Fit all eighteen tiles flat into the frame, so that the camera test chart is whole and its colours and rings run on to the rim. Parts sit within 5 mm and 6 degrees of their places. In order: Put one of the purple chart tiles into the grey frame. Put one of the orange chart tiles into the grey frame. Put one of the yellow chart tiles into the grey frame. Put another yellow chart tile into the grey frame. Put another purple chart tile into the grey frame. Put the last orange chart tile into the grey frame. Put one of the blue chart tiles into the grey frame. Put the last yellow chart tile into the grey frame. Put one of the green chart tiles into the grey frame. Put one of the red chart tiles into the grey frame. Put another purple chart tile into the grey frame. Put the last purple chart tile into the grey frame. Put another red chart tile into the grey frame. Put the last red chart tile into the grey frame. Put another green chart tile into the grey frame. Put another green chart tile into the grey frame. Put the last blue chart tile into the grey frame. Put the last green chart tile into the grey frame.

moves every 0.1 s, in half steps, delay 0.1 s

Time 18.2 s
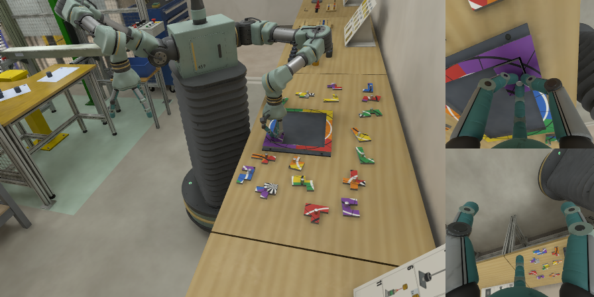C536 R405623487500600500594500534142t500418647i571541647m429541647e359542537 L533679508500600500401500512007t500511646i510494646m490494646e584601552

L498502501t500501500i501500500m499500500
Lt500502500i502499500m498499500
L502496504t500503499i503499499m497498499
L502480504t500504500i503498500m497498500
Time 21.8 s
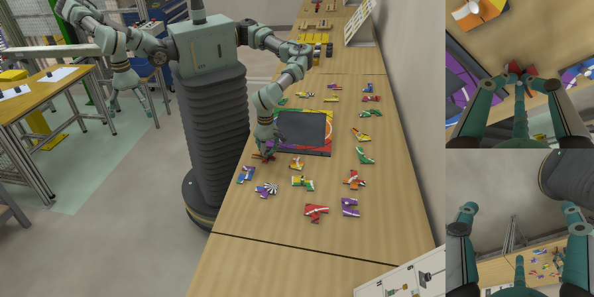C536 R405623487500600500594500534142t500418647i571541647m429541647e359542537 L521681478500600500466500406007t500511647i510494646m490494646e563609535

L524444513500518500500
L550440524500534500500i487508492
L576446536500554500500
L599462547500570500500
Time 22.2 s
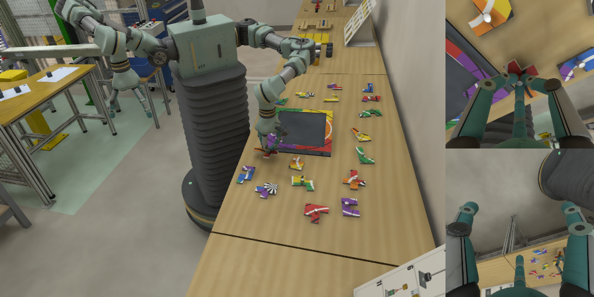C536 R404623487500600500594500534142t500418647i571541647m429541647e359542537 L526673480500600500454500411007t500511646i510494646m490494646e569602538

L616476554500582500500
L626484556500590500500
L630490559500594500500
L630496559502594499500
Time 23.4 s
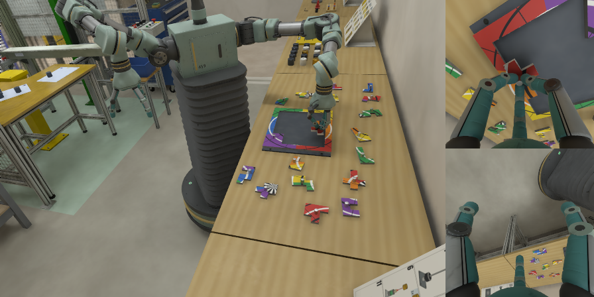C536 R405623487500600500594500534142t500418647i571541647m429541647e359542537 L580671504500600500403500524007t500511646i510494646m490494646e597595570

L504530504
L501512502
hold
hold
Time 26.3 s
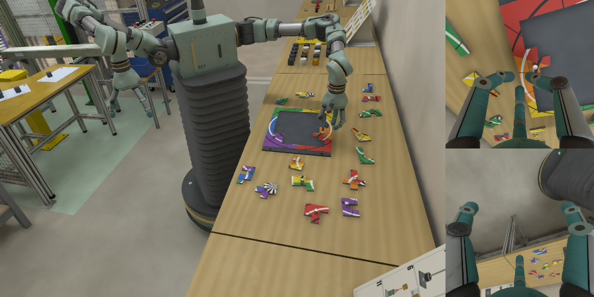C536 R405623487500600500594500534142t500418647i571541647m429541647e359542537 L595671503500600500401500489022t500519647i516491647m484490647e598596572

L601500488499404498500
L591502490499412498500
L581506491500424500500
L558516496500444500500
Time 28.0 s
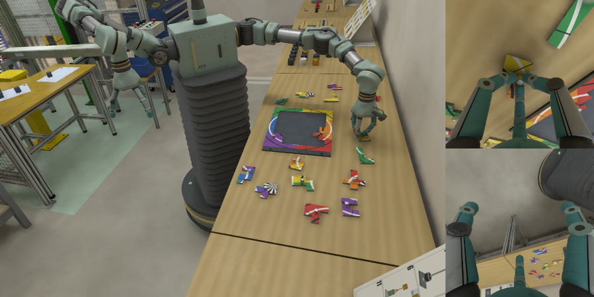C536 R405623487500600500594500534142t500418647i571541647m429541647e359542537 L618681500500600500437500422012t500514647i512493647m488493647e594606565

L497498504t500498499i497502498m503502498
Lt500494496i491505494m508505494
L499498503t500490494i487508491m513507491
L499486503t500489494i486508491m514508491
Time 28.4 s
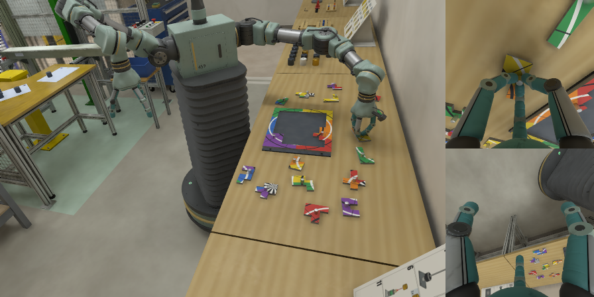C536 R405623487500600500594500534142t500418647i571541647m429541647e359542537 L618682500500600500437500423008t500512647i510494647m489494647e594606565

L497470504500498500500t500493496i491505495m509505495
L494450510500484500500
L488438517500466500500
L478444529500440500500
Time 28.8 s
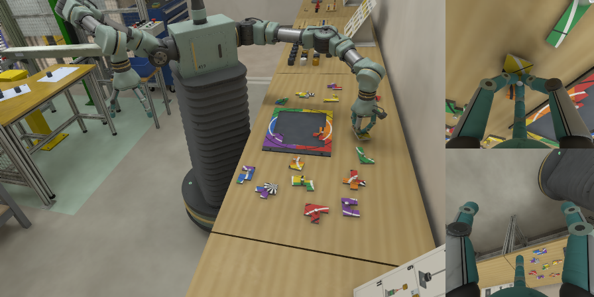C536 R405623487500600500594500534142t500418647i571541647m429541647e359542537 L618678500500600500438500421007t500511646i510495646m490494646e594604566

L469458537500416500500
L463476547500394500500
L459486552500380500500
L456490555500374500500t500491496i488506493m511506494
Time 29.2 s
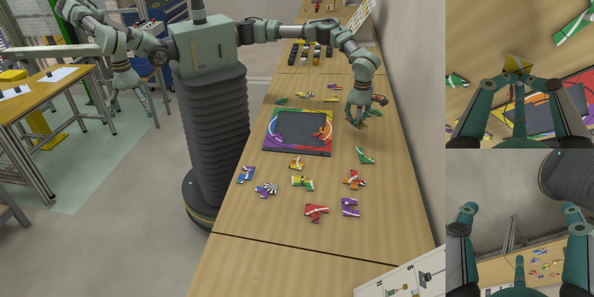C536 R405623487500600500594500534142t500418647i571541647m429541647e359542537 L614671505500600500477500403007t500511646i510495646m490494646e599599574

L456492555500372500500t500490495i487507492m513507493
L456494555501370502500
L456496555501370502500
L456498555501370502500m513508492
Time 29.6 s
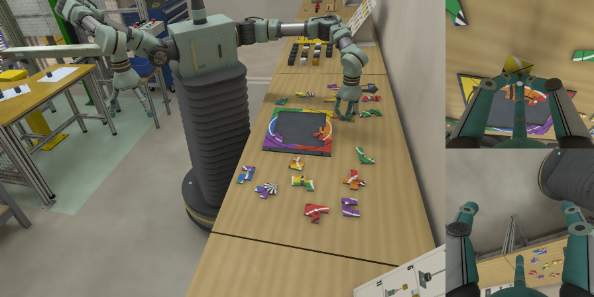C536 R405623487500600500594500534142t500418647i571541647m429541647e359542537 L607670514501600500548499412007t500511646i510495646m490494646e603600584

L456500555500370500500
L456502555500370500500
L456502555500372500500
L458504554501376502500
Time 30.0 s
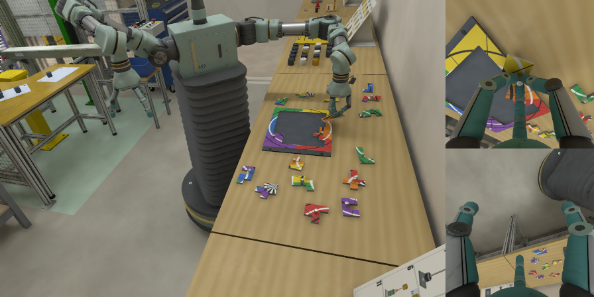C536 R405623487500600500594500534142t500418647i571541647m429541647e359542537 L599670523501600500595499470007t500511646i510495646m490494646e606602593

L461504548501386502500
L469504540500406500500
L477504529500430500500
L485522519500456500500
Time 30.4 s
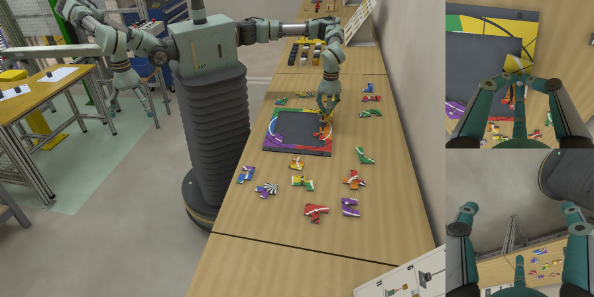C536 R405623487500600500594500534142t500418647i571541647m429541647e359542536 L592671532500600500591500541007t500511646i510495646m490494646e607606601

L492538511
L496538506501492502500t500493497i491505495m509505495
L499520503
hold
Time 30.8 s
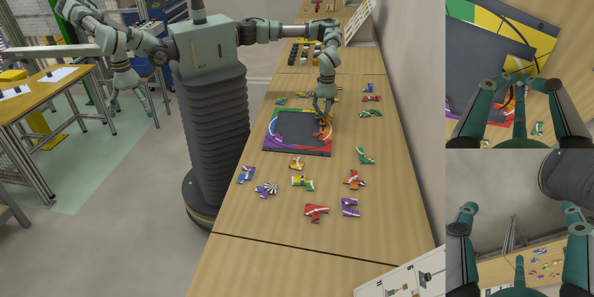C536 R405623487500600500594500534142t500418647i571541647m429541647e359542536 L591676534500600500585500553007t500511646i510495646m490494646e607608602

hold
hold
L496500502499494498500
L496502502499492498500
L496508502500492500500
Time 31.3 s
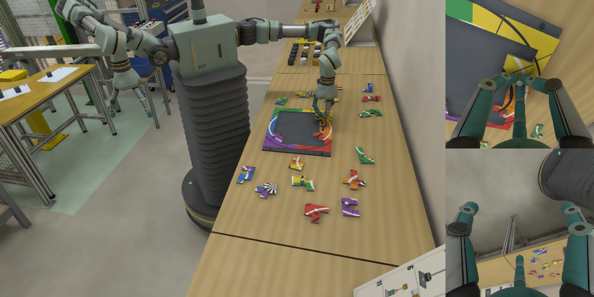C536 R405623487500600500594500534142t500418647i571541647m429541647e359542536 L591677534500600500584500555007t500512646i510495646m490494646e607609602

L498512501
L500512500
L501508497t500494497i493503496m507504496
L501504497t500498499i497501499m502501499
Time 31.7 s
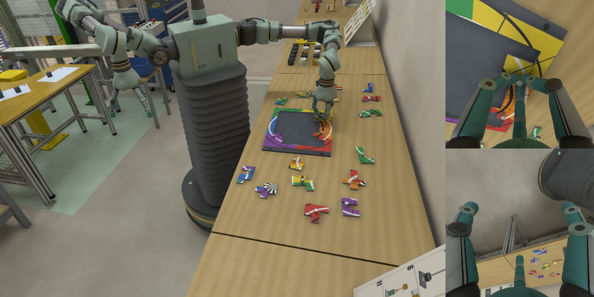C536 R405623487500600500594500534142t500418647i571541647m429541647e359542536 L591679534500600500582500557007t500512646i510495646m490494646e607610602

L499502498t500501500i501500500m499500500
Lt500502500i502499500m498499500
L499496503t500503500i503499500m497499500
L499480503t500504500i504498500m497498500
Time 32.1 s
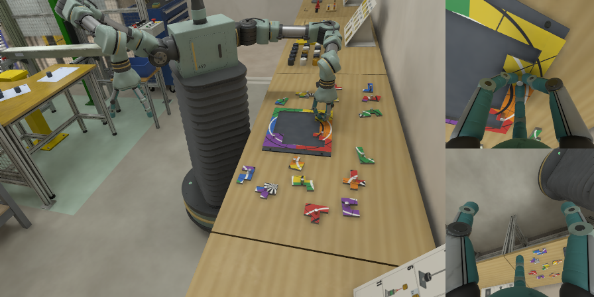C536 R405623487500600500594500534142t500418647i571541647m429541647e359542536 L591680533500600500582500557011t500513647i512494647m488493646e607610601

L500462504499498498500t500505500i505497500m496497500
L507450514497494499500t500504500
L516452532500486500500i502498500
L529462559500476500500
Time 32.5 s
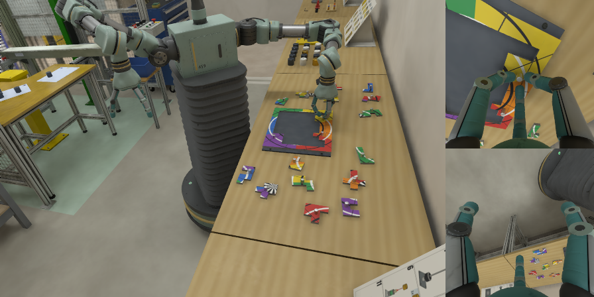C536 R405623487500600500594500534142t500418647i571541647m429541647e359542536 L591675534500600500581500558021t500519647i516491646m484491646e607608604

L543474582500466500500
L552482601500458500500
L560488611500452500500
L563492618500450500500
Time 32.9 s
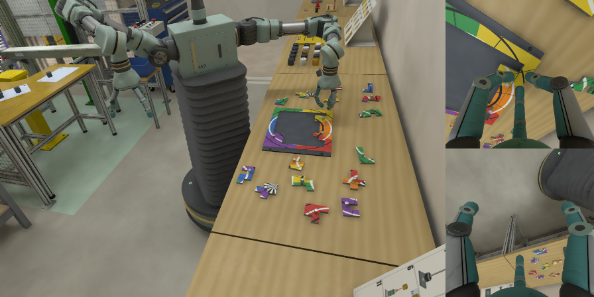C536 R405623487500600500594500534142t500418647i571541647m429541647e359542536 L599671548500600500568500573022t500519647i516491647m483490646e608606620

L564498620500448500500
L563500618500448500500
L562504616500450500500
L558506608500454500500
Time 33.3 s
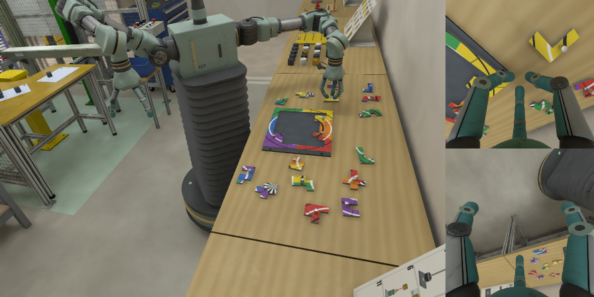C536 R405623487500600500594500534142t500418647i571541647m429541647e359542536 L610670568500600500543500590022t500519647i516491647m483490646e604603640

L549510594500460500500
L535518570500470500500
L522526545500480500500
L512520523
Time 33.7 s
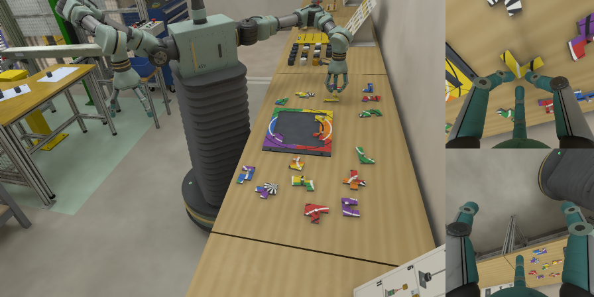C536 R405622487500600500594500534142t500418647i571541647m429541647e359542536 L618673583500600499522501598022t500519647i516491647m483490646e600601650

hold
L500500504
hold
hold
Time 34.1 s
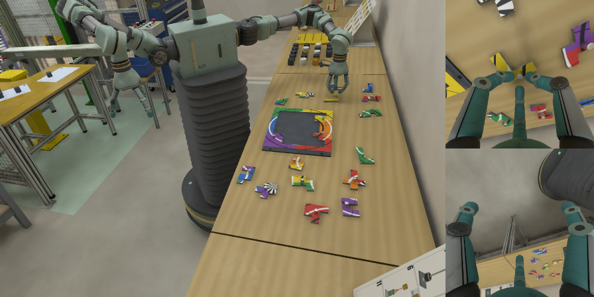C536 R405623487500600500594500534142t500418647i571541647m429541647e359542536 L619675585500600499519501598022t500519647i516491647m483490646e600601651

hold
L501506497
L503518496t500496500i497502500m503502500
L503530496t500495500i496502500m504502500
L500536500t500495500i496502500m504502500
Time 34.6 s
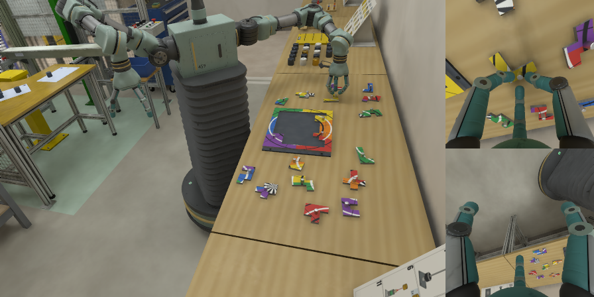C536 R405623487500600500594500534142t500418647i571541647m429541647e359542536 L619678584500600500519500598017t500516647i515492647m485491647e600602650

L500526500t500495500i496502500m504502500
Lt500495500i496503500m504502500
L498500501500500500500t500495500i496503500m504503500
Lt500499499i499501499m501501499
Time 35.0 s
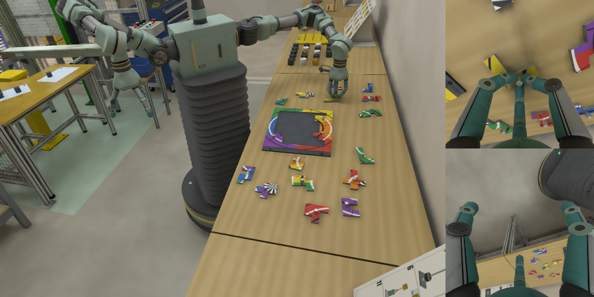C536 R405623487500600500594500534142t500418647i571541647m429541647e359542536 L620682584500600500519500598010t500512647i511493647m489493647e601602649

Lt500496497i494503496m506504496
L498496501t500491495i489506493m511506493
L498486501t500489494i486508492m513508492
L498470501500502500500
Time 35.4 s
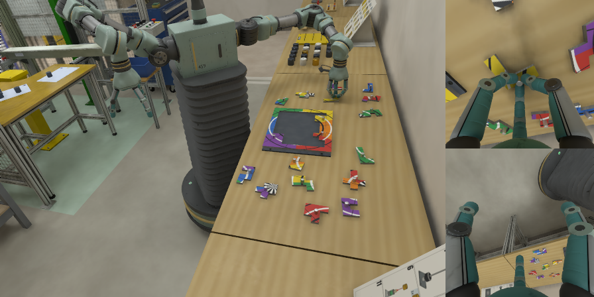C536 R405623487500600500594500534142t500418647i571541647m429541647e359542536 L620681584500600500519500598007t500510646i510494646m490494646e601602649

L493452495500514500500
L486440489500530500500
L475444477500554500500
L466458468500576500500
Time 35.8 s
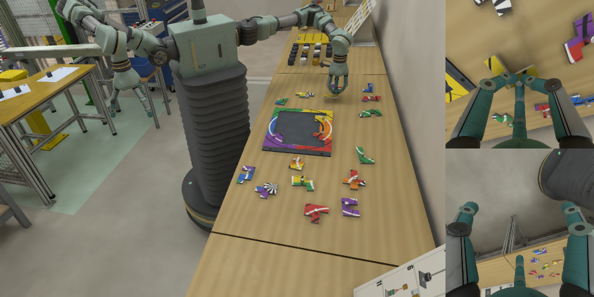C536 R405623487500600500594500534142t500418647i571541647m429541647e359542536 L618673582500600500533500594007t500510646i510494646m489494646e601601649

L456474457500596500500
L452484452500608500500
L451490451500614500500
L451492451500616500500
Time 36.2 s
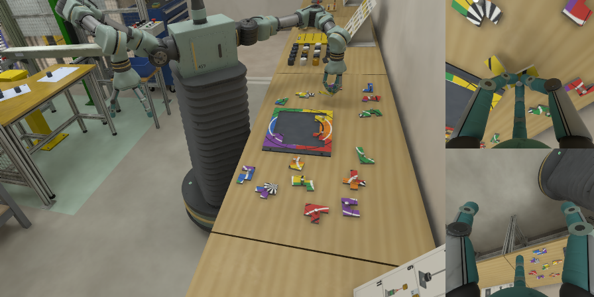C536 R405623487500600500594500534142t500418647i571541647m429541647e359542536 L611670574500600500580500560007t500510646i510494646m489494646e603602644

L451492451500618500500
L451494451500618500500
L448494450500618500500
Re501500497 L448496450500616500500e514506442
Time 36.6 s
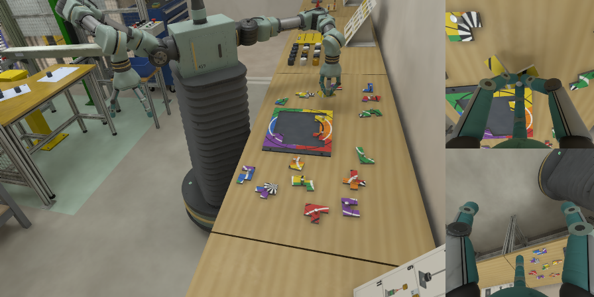C536 R405623487500600500594500534142t500418647i571541647m429541647e359542536 L602669566500600500600500495007t500510646i510494646m489494646e605604636

L450496449498616501500
L450498449498616501500
L451500451500618500500
L449502452499618498500
